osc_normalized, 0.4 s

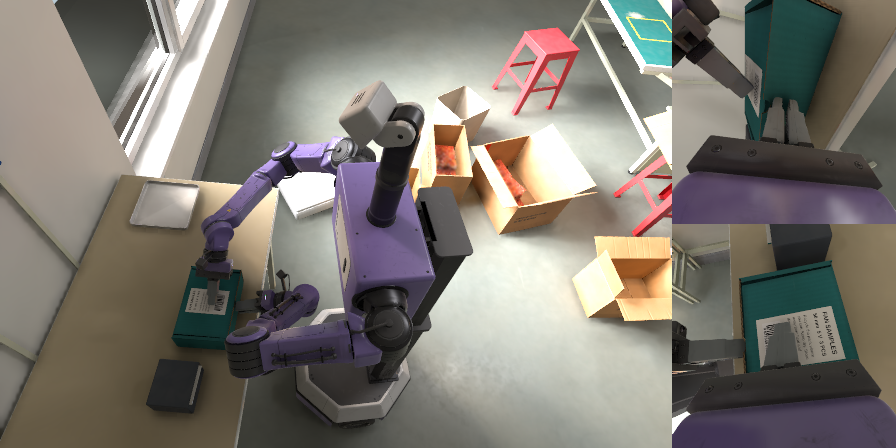R 487 -13 897, 15 69 -70, 98 -18 4, 0. L 408 1 856, 90 -16 -41, -40 7 -91, 8. Base. Camera 274 530 2061, -13 -55 -82, -99 12 7

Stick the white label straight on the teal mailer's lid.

[-0.129, 0.025, -0.001, 0.000, 0.000, 0.000, 1.00, 0.000, 0.000, 0.000, 0.000, 0.000, 0.000, 0.80, 0.000, 0.000, 0.000]
